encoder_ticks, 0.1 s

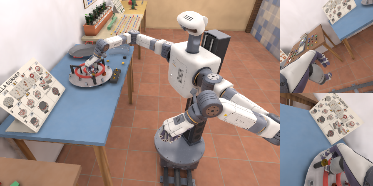R joints 92 68 -85 99 73 -65 32, 602 -371 114, 0 0 -100, 100 2 0, 3, tips 2 33 124, 27 57 126, 7 45 70, -10 42 62, -21 41 56. L joints 84 95 -55 116 102 -78 5, 420 410 223, 0 -1 -100, -94 34 0, 25, tips 15 -27 124, 24 -67 126, 7 -67 126, -10 -40 66, -21 -40 60. Torso joints 564. Base. Camera 709 778 819, -30 -72 -63, -92 39 -1
3096,2825,1080,3170,2881,1312,2417,3,2,33,124,27,57,126,7,45,70,-10,42,62,-21,41,56,3006,3127,1417,3373,3204,1157,2104,25,15,-27,124,24,-67,126,7,-67,126,-10,-40,66,-21,-40,60,564,0,0,2048

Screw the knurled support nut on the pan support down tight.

3096,2825,1080,3170,2881,1312,2416,0,13,39,123,22,51,123,7,45,69,-10,42,62,-21,41,56,3006,3127,1417,3373,3204,1157,2104,25,15,-26,125,24,-67,126,7,-67,126,-10,-40,66,-22,-40,59,564,0,0,2048
